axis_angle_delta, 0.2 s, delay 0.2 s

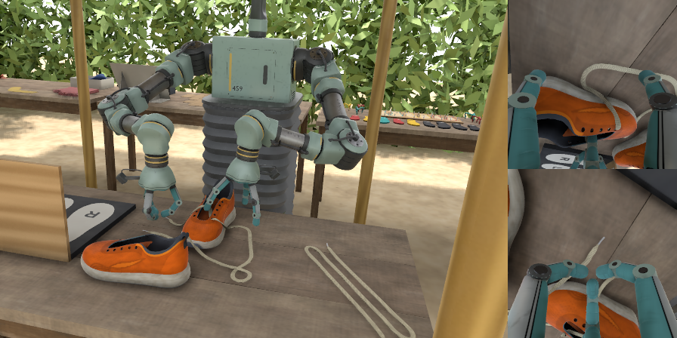R 531 -144 42, 0 0 -100, -100 8 0, 14, tips 0 -16 133, 13 7 133, -13 8 133. L 447 53 58, 7 -14 -99, 56 82 -8, 142, tips 0 82 146, 71 -41 147, -71 -41 147. Base. Camera 1478 313 535, -93 -19 -32, -22 97 5

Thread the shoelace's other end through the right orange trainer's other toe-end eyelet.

right position: 0.2 -0.3 -4.4; rotation: 0.00 0.01 -1.00 5.8; gripper: 1.4; thumb: 0.0 0.0 0.0; index: 0.0 0.0 0.0; middle: 0.0 0.0 0.0
left position: 0.0 0.0 0.0; thumb: 0.0 0.1 0.0; index: 0.0 0.0 0.0; middle: 0.0 0.0 0.0
base: 0.0 0.0 0.0
